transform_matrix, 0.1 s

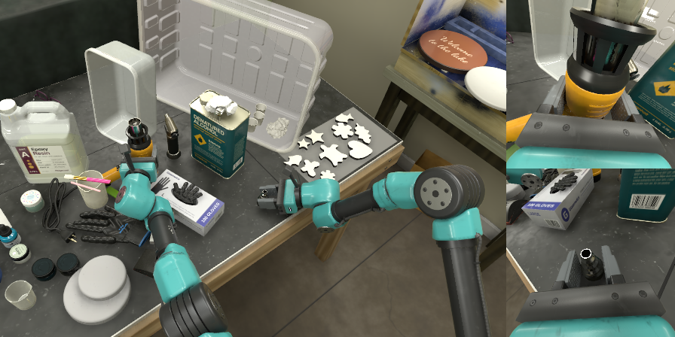R 744 -176 28, 62 70 -34, 75 -67 -1, 36. L 1016 85 115, 86 -50 -10, -50 -86 6, 67. Camera 220 333 1045, 48 -41 -77, -56 -82 9
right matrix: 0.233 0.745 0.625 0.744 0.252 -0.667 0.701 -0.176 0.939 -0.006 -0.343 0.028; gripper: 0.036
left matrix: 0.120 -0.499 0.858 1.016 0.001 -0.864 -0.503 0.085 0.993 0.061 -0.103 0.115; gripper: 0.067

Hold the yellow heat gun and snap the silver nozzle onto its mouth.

right matrix: 0.234 0.745 0.625 0.745 0.251 -0.667 0.702 -0.176 0.939 -0.008 -0.343 0.044; gripper: 0.025
left matrix: 0.114 -0.500 0.859 1.016 0.000 -0.864 -0.503 0.085 0.994 0.057 -0.098 0.115; gripper: 0.057
